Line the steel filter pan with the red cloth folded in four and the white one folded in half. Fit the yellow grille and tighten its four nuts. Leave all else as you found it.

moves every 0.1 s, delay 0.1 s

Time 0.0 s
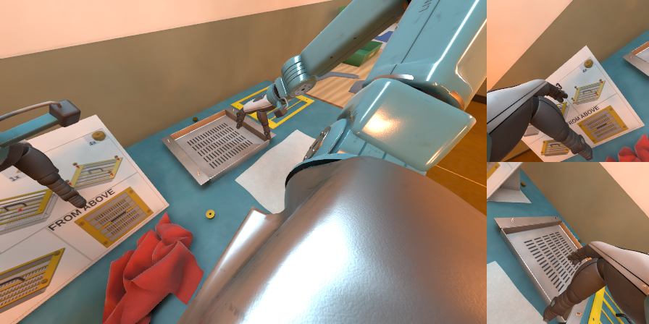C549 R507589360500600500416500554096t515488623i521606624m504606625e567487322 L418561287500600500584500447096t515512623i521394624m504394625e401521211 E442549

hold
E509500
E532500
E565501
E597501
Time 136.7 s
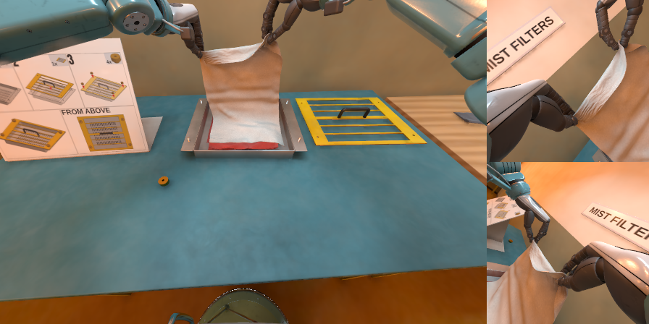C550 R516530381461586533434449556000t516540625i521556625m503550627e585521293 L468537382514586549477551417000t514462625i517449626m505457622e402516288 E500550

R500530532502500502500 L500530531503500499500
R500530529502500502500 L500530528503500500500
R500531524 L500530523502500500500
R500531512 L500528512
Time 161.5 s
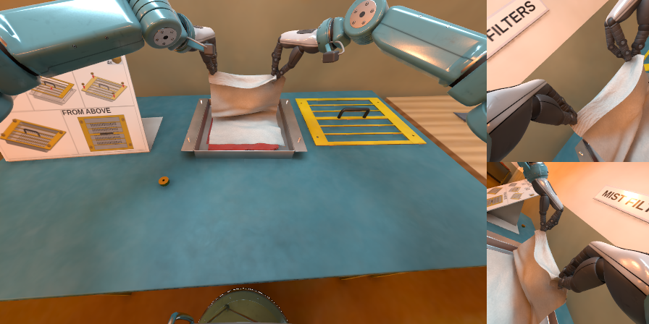C550 R523549380466589530432455558000t514538625i520551626m504550625e592527292 L476546381511591540476541412000t514460626i520454624m504451626e408521293 E500550

R500502532509506510500 L498506531510500497500
R499508532509505509500 L499515533510501497500
R500513530508504508500 L500520532509501498500
R501516527506504506500 L500523528508500498500
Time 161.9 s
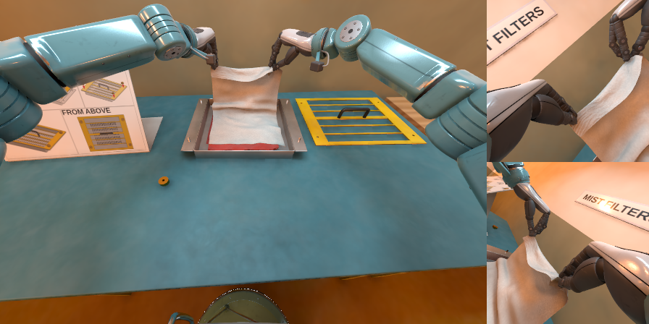C550 R523550394457579544445438556000t514538625i520551626m504550625e586536295 L475549394515584552477554419000t514460626i520454624m504451626e412526296 E500550

R501516521505503504500 L500522522506499498500
R500514516504502503500 L500520516505500499500
R500510511503502502500 L500514510
R500507506502502502500 L500509506502500500500
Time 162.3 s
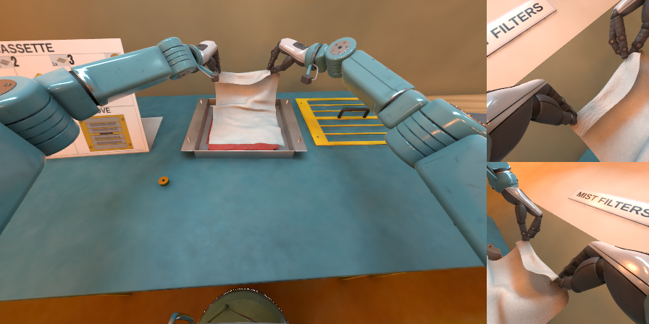C550 R523556403454573551451432554000t514538625i520551626m504550625e575544298 L475558403516579558478561424000t514460626i520454624m504451626e418535298 E500550

R500503502501501501500 L500503503
R500501501
L500500500
hold
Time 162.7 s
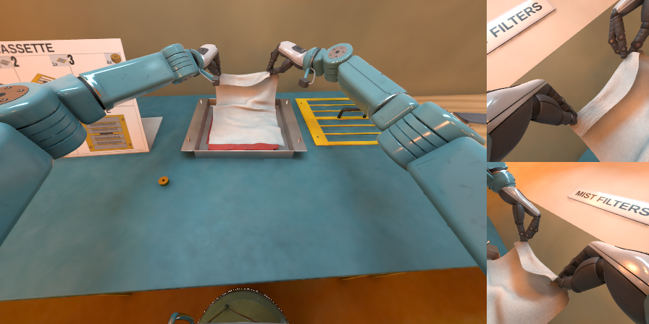C550 R523557404454572552452430554000t514538625i520551626m504550625e573545299 L475559404516579560478562424000t514460626i520454624m504451626e419537299 E500550

hold
R500501497499499499500 L500501497499500500500
R500504492497499497500 L500503493497500500500
R499507486495498495500 L500507486495500501500
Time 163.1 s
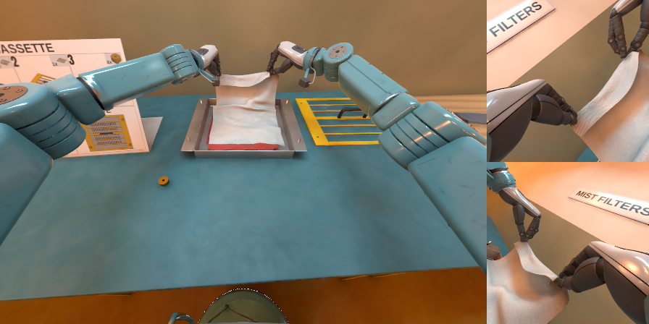C550 R523557403454573551451432554000t514538625i520551626m504550625e573545298 L475560403516579559479561424000t514460626i520454624m504451626e419537299 E500550

R500510480493496493500e522491495 L500510480493500502500e487493496
R499513474491494491500e523487494 L500513475491500503500e486491495
R500515471490494489500 L500514472489500503500
R500516469489493488500 L501514470488500503500
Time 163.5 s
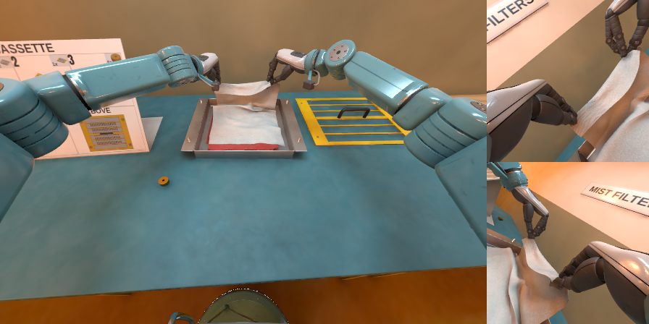C550 R523563394460583540441444558000t514538625i520551626m504550625e582542296 L475565394514586550477551417000t514460626i520454624m504451626e414535297 E500550

R500515469489493488500 L501513471488500503500
R500514468489493488500 L502512471488500503500
R500513468489492487500 L502512471488500503500
R500513469489492487500e504485498 L503512471488500504500e496491497
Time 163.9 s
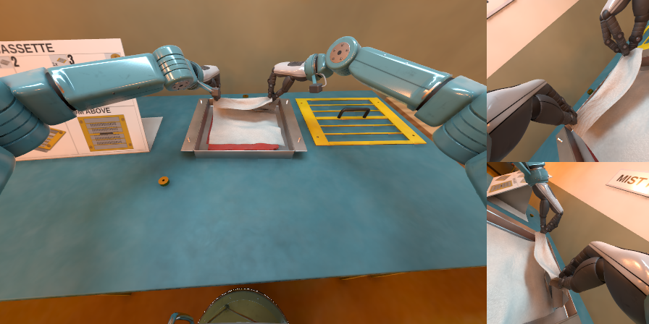C550 R523570379473594522427465558000t514538625i520551626m504550625e589537294 L476571381510593534475536410000t513460626i520454624m504451626e409533295 E500550

R501513469490493486500 L503512471488500504500e497491498
R501512469490494486500 L503511471489500503500e497494498
R501512470491494486500 L503510472490500502500e497496498
R500511472491494487500 L504509474491500502500
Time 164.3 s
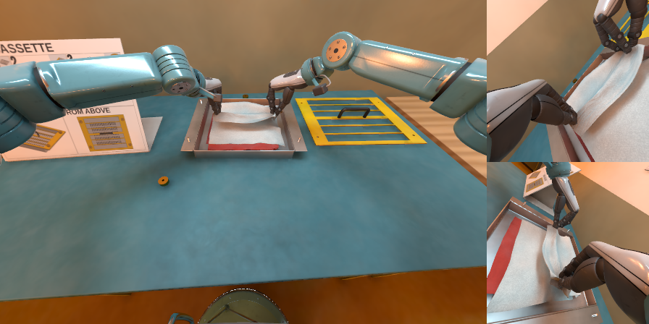C550 R524575365492599506416490554000t514538625i520551626m504550625e590531293 L477576368505598519474519405000t513460626i520454624m504451626e407530294 E500550

R501511475492494488500 L504509477492500502500
R501510478493495489500 L503508480493500502500
R501507481494496491500 L503507482495500502500
R502506484496497492500 L503506485496500501500
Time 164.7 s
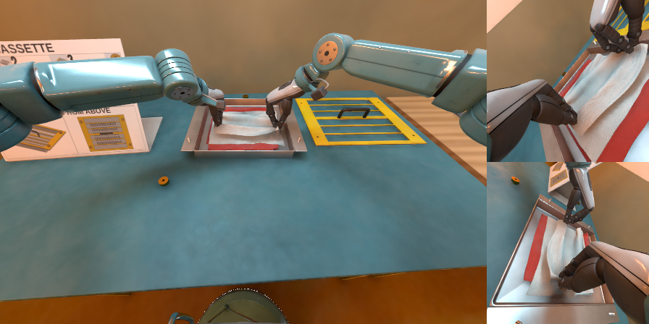C550 R525580355509599495412510547000t514539625i520551626m504550625e589527293 L478579358502600508473508404000t513460626i520454624m504451626e407529294 E500550

R502506487497498493500 L503505488496500501500
R501504491497499495500 L502504492
R501502494498499497500 L501502495
L500501498499500500500
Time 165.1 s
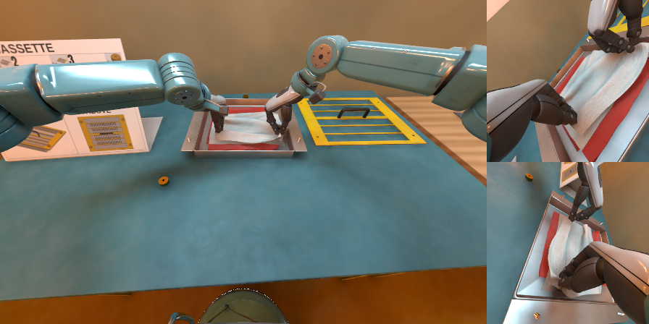C550 R527582349518598491412520544000t514539625i520551626m504550625e588526293 L479581353501600504473504404000t513460626i520454624m504451626e407529294 E500550

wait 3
L500500500
hold
R500502499 L500502499
R500503498499500499500 L500503498
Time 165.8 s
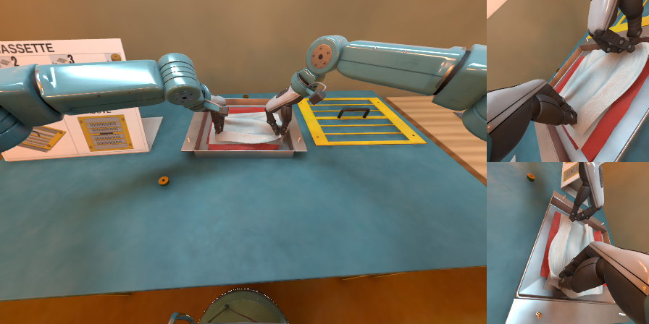C550 R527582349518598491412520544000t514539625i520551626m504550625e588525293 L479582353501600503473503404000t513460626i520454624m504451626e407529294 E500550

R500506498 L500506498499500500500
R498508497 L499508498
R497509498500500499500 L497509498498500501500
R495507500 L494508499
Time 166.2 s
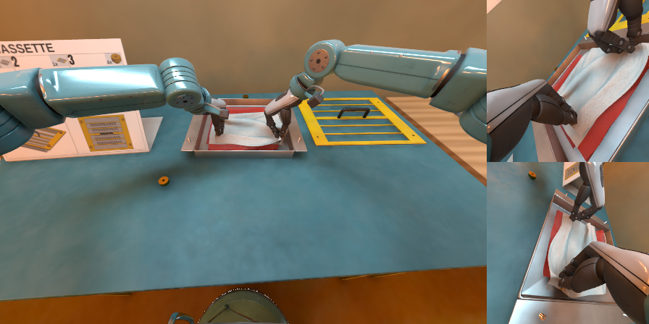C550 R526584348519598490413522544000t514539625i520551626m504550625e588526293 L479584352501600502473502404000t513460626i520454624m504451626e406531294 E500550

R493506501501500501500 L493507501
R493506501501500503500 L492505502499500500500
R495504501501500503500 L494503502
R496502501501500503500 L496502502
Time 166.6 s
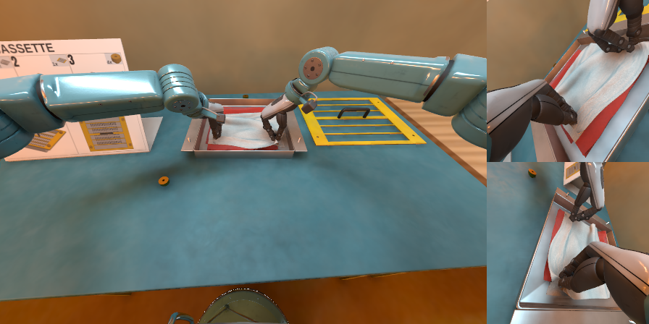C550 R524587348518598491412520544000t514539625i520551626m504550625e587528294 L476587352500600500473500404000t513460626i520454624m504451626e405532293 E500550

L497502501
hold
hold
hold
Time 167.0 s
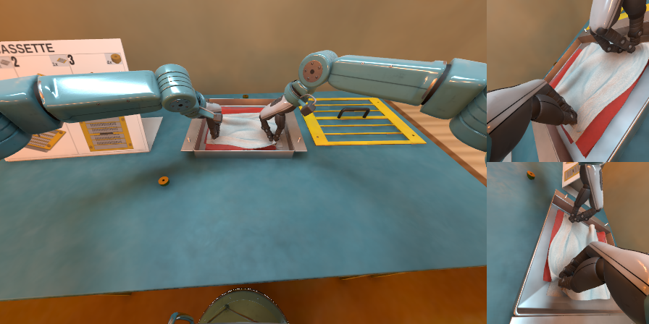C550 R522588348515598492412517544000t514539625i520551626m504550625e588529294 L475587352500600500473500404000t513460626i520454624m504451626e404532293 E500550

R501500500501500502500t503519493i499488495m500496497 L500500499t503478492i499509496m500506496e500496500
R503499499503500504500t502506497i500500499m500505499e510499496 L500499499t502492497i501497500m500496498
R504499498503500505500t501491499i501513500m500515500 L500498499t502509499i501485502m500486499
R504499499503500505500t501485500i501517499m500516500 Lt502515499i501483501m500483499
